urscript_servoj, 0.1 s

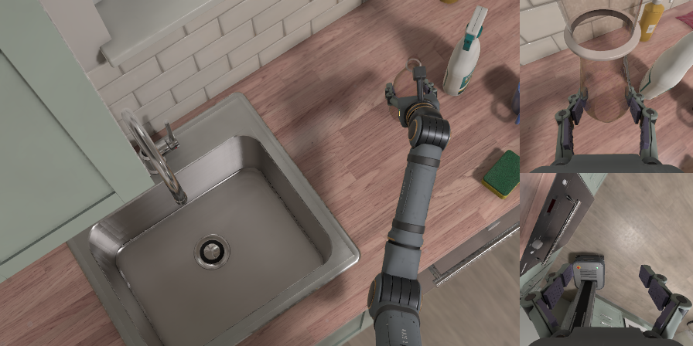R joints 56 0 60 0 -116 0, 642 -216 1047, 0 0 -100, 0 -100 0, 106. L joints 39 11 73 -8 -65 21, 749 368 1042, 70 31 -65, 41 -91 0, 64. Torso joints 785. Camera -28 311 2549, 31 19 -93, 32 -94 -8
servoj([0.9767, -0.0003, 1.0417, -0.0013, -2.0165, -0.0001]) # right
rq_move(0) # right
servoj([0.6757, 0.1948, 1.2763, -0.1327, -1.1326, 0.3674]) # left
rq_move(101) # left
set_torso([0.785])

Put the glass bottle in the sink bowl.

servoj([0.9755, -0.0010, 1.0450, -0.0021, -2.0180, 0.0001]) # right
servoj([0.6130, 0.2397, 1.4205, -0.2234, -1.2799, 0.5312]) # left
rq_move(123) # left
